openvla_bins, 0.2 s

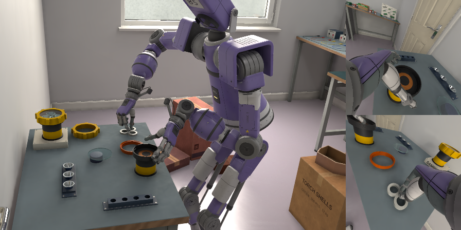R -207 62 1752, 11 95 28, -62 28 -73, 0, tips 15 35 124, 16 54 125, 6 44 74, -10 40 66. L -90 129 1426, -80 59 7, -25 -43 87, 96, tips 16 23 117, 21 -119 115, 4 -116 119, -13 -117 116. Base. Camera 794, 6 -91 -40

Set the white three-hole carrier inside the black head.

128 128 128 128 128 128 0 128 134 127 129 123 127 128 128 126 128 128 126 114 124 113 127 138 128 255 128 127 128 128 129 129 128 128 128 128 128 128 128 128 128
